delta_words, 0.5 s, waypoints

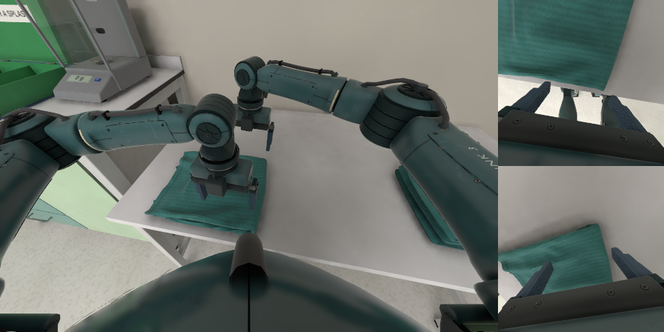R 3 339 431, 0 100 1, 97 1 -24, 109. L -51 339 220, 0 100 0, 97 0 -23, 109. Base. Head 0 46. Camera 463, 0 72 70, 100 0 0

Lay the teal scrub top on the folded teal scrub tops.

R right 15 down 18 near 2 ccw 1 close 62 L right 21 down 17 away 2 ccw 1 close 62 B500500500
